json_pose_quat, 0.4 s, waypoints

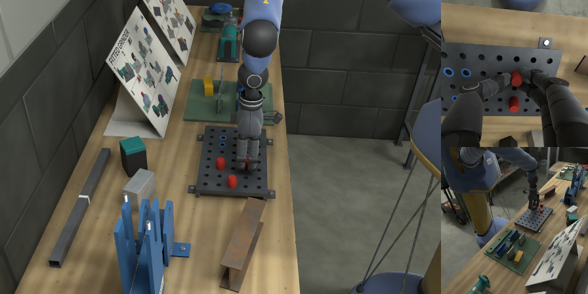R 585 -282 48, 2 4 -100, 33 94 5, 11, tips 0 -18 176, 15 17 178, -15 15 177. Camera 957 666 868, -24 -76 -61, -96 28 3
{"arm": {"position": [0.585, -0.282, 0.048], "rotation": [0.005, 0.169, 0.985, 0.023], "gripper": 0.011, "thumb": [0.000, -0.018, 0.176], "index": [0.015, 0.017, 0.178], "middle": [-0.015, 0.015, 0.177]}}

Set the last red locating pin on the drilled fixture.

{"arm": {"position": [0.585, -0.283, 0.041], "rotation": [0.005, 0.169, 0.985, 0.024], "gripper": 0.009, "thumb": [0.000, -0.018, 0.175], "index": [0.015, 0.017, 0.177]}}
